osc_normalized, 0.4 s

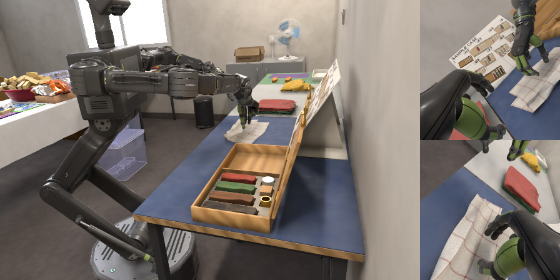R 526 107 35, -1 1 -100, 26 97 1, 42, tips 15 18 124, 24 75 125, 7 76 125, -10 40 66, -21 40 59. L 485 307 109, 42 -28 -86, -67 54 -51, 60, tips 15 -9 124, 24 -85 125, 6 -84 125, -10 -40 66, -21 -39 60. Base. Camera 563 -1076 446, -15 91 -37, 99 13 -9

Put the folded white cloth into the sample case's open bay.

[-0.029, 0.014, -0.039, -0.001, -0.012, 0.049, 0.11, 0.000, 0.000, 0.000, 0.000, 0.000, 0.000, 0.000, 0.000, 0.000, 0.000, 0.000, 0.000, 0.000, 0.000, 0.000, 0.000, 0.000, 0.000, 0.000, 0.000, 0.000, -0.25, 0.000, 0.000, 0.000, 0.000, 0.000, 0.000, 0.000, 0.000, 0.000, 0.000, 0.000, 0.000, 0.000, 0.000, 0.000, 0.000, 0.000, 0.000]
